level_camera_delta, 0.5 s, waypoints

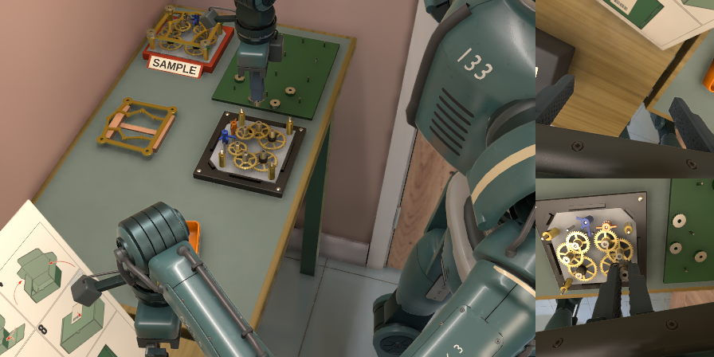R -6 825 979, 3 100 -1, 13 0 99, 10. L -113 803 464, 0 100 0, 3 0 100, 110. Base. Camera 940, 1 73 68, 100 -1 0

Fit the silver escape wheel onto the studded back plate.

R444520441500500500490 L500500500 B500500500
